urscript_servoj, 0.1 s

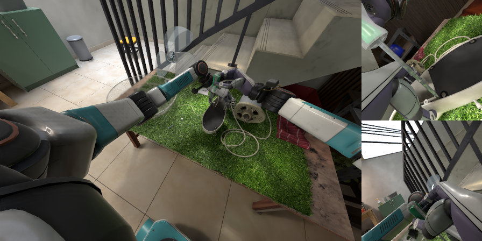R joints 85 21 -88 72 3 29 138, 620 157 273, -42 88 -21, 84 46 28, 18, tips 15 29 122, 22 62 123, 4 62 123, -12 60 119, -27 59 108. L joints 62 24 -33 61 82 -71 -75, 697 130 93, 20 -15 -97, -14 97 -18, 71, tips 15 -6 122, 21 -96 121, 4 -88 123, -12 -87 120, -28 -88 105. Torso joints 185. Camera 175 42 544, 53 35 -77, 55 -84 0
servoj([1.4828, 0.3674, -1.5444, 1.2643, 0.0609, 0.5115, 2.4121]) # right
rq_move(206) # right
set_thumb([0.015, 0.029, 0.122]) # right
set_index([0.022, 0.062, 0.123]) # right
set_middle([0.004, 0.062, 0.123]) # right
set_ring([-0.012, 0.060, 0.119]) # right
set_little([-0.027, 0.059, 0.108]) # right
servoj([1.0844, 0.4262, -0.5846, 1.0675, 1.4301, -1.2432, -1.3119]) # left
rq_move(60) # left
set_thumb([0.015, -0.006, 0.122]) # left
set_index([0.021, -0.096, 0.121]) # left
set_middle([0.004, -0.088, 0.123]) # left
set_ring([-0.012, -0.087, 0.120]) # left
set_little([-0.028, -0.088, 0.105]) # left
set_torso([0.185])

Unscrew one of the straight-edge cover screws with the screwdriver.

servoj([1.3713, 0.4166, -1.4264, 1.4228, 0.0839, 0.2764, 2.3086]) # right
rq_move(246) # right
set_thumb([0.017, 0.057, 0.110]) # right
set_index([0.020, 0.047, 0.119]) # right
set_middle([0.005, 0.056, 0.121]) # right
set_ring([-0.012, 0.055, 0.117]) # right
servoj([1.0834, 0.4264, -0.5848, 1.0690, 1.4285, -1.2409, -1.3096]) # left
rq_move(101) # left
set_thumb([0.017, -0.020, 0.121]) # left
set_index([0.021, -0.091, 0.122]) # left
set_middle([0.004, -0.081, 0.123]) # left
